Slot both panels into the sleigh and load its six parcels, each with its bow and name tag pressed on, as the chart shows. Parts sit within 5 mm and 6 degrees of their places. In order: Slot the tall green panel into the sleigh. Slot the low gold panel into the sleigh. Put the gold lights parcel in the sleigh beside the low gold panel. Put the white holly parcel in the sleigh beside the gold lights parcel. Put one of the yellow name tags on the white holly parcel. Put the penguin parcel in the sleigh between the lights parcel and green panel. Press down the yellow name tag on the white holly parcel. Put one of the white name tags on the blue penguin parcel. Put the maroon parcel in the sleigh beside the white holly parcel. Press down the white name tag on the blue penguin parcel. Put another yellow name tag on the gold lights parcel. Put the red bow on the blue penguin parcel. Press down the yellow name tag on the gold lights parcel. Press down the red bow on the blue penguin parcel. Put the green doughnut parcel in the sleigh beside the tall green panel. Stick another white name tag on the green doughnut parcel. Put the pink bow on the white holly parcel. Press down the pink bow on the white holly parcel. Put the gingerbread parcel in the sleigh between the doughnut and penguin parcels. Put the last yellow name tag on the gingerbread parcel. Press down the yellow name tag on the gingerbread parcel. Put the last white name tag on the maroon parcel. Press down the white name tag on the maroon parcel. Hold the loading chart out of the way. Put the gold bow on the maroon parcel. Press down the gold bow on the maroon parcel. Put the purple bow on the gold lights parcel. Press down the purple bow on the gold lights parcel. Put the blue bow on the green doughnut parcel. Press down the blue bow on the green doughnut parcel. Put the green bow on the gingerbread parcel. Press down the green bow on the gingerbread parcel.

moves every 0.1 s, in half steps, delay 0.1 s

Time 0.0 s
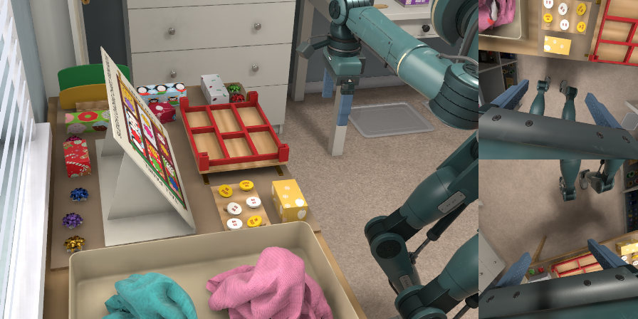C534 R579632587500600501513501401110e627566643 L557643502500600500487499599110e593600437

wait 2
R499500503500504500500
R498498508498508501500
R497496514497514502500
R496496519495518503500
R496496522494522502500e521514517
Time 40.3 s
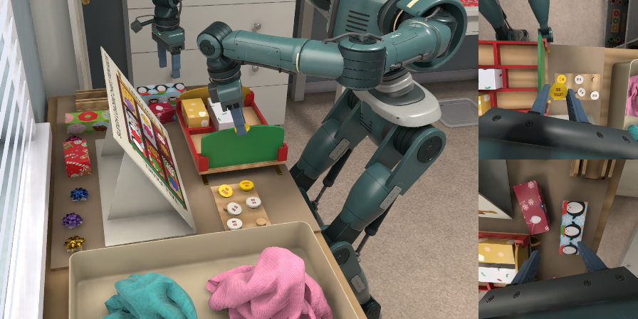C534 R456676610501600500452500588072e496614673 L509664518526596501506499400033e560607482

R481522518501526502500 L474498630500502514500
L472500629500502514500e446488574
L474506628500504514500e450494579
L475514625501504516500e453500584
L473528623501504516500e460512583
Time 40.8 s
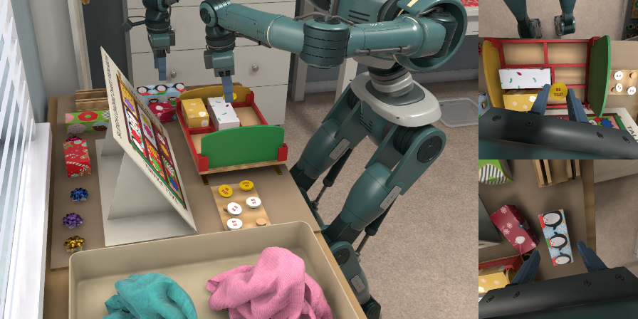C534 R451680615500600500473500596072e496614674 L501664554514599500503500400033e545605500

L475538612500504517500
L484548575500502514500
L490550538501502512500
L495532513
L499510503
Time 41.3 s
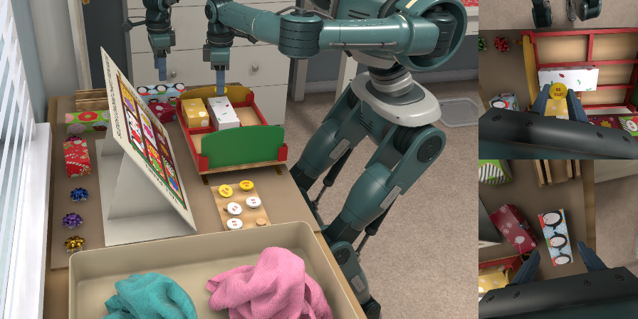C534 R451680615500600500472500596072e496614674 L495675579500600500500500400033e537610518

hold
hold
hold
hold
R502528499 L499514498500502500500
R504556499 L499528498500504500500
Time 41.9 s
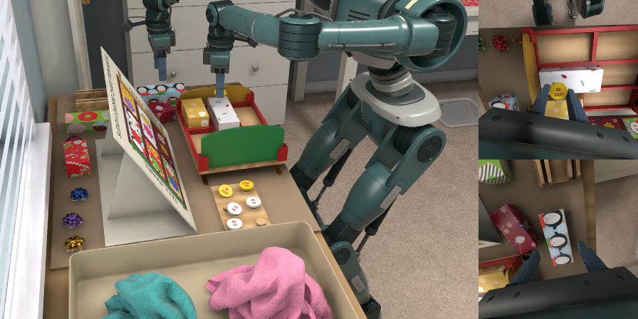C534 R451680615500600500472500596072e496614674 L495676579500600500500500400033e537611518

R503558501 L500530500
R500546500 L503524501
R502534499 L502516499
R500526500 L500512500
R500516500 L500508500
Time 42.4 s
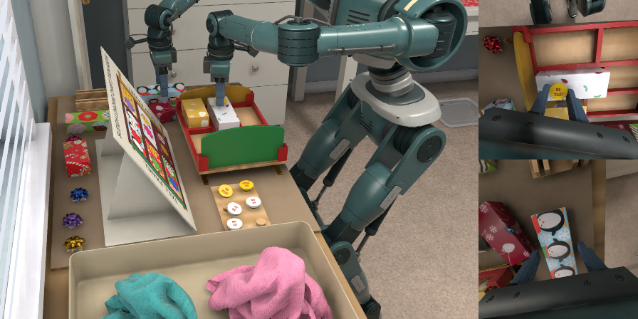C534 R452693614500600500472500596072e496620672 L495683579500600500498500400033e537614519

R500508500498500501473 L500504500500500500510
L500502500500500500508
L500500500
hold
hold
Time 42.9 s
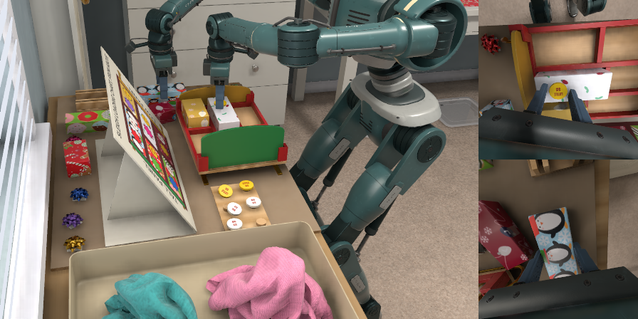C534 R452696614500600500472500596056e496621672 L495684579500600500498500400041e537615519

hold
L500498500
L500488500
L502480499500500500477
L502486499
L500496500
